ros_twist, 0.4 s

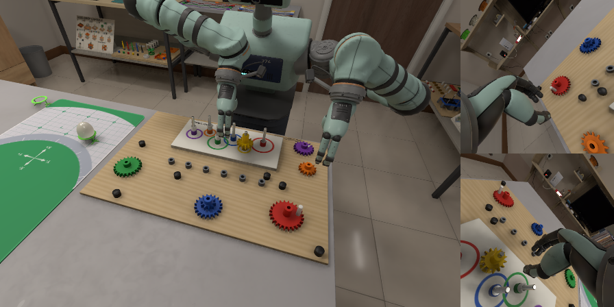R 582 7 100, 0 1 -100, 100 6 0, 30, tips 13 18 105, 20 61 105, 6 60 105. L 645 241 135, 0 0 -100, -100 0 0, 29, tips 13 -19 104, 20 -60 105, 5 -60 105. Base. Camera 1075 151 482, -71 -19 -67, -29 96 3

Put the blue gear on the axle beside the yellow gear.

right_twist: {linear: {x: 0.117, y: -0.202, z: -0.010}, angular: {x: 0.01, y: 0.01, z: -0.04}}
right_gripper: {position: 0.030}
right_thumb: {thumb_x: 0.000, thumb_y: 0.000, thumb_z: 0.000}
right_index: {index_x: 0.000, index_y: 0.000, index_z: 0.000}
right_middle: {middle_x: 0.000, middle_y: 0.000, middle_z: 0.000}
left_twist: {linear: {x: 0.107, y: -0.192, z: -0.030}, angular: {x: 0.00, y: 0.00, z: 0.00}}
left_gripper: {position: 0.028}
left_thumb: {thumb_x: 0.000, thumb_y: 0.000, thumb_z: 0.000}
left_index: {index_x: 0.000, index_y: 0.000, index_z: 0.000}
left_middle: {middle_x: 0.000, middle_y: 0.000, middle_z: 0.000}
cmd_vel: {linear: {x: 0.000, y: 0.000}, angular: {z: 0.000}}
